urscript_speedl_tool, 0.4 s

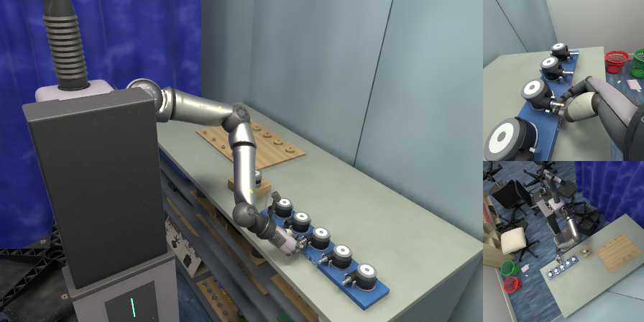R 203 718 771, 65 53 55, 49 26 -83, 1, tips 11 30 104, 13 48 106, 6 38 54, -9 36 48. Base. Camera 763, 2 51 86, 100 -4 0

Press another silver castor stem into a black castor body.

speedl(in_tool([0.008, 0.000, 0.011, 0.00, 0.00, 0.00]), a=5)
rq_move(255)
set_thumb([0.003, 0.000, 0.001])
set_index([0.000, 0.000, 0.000])
set_middle([0.000, 0.000, 0.000])
set_ring([0.000, 0.000, 0.000])
set_base([0.000, 0.000, 0.000])
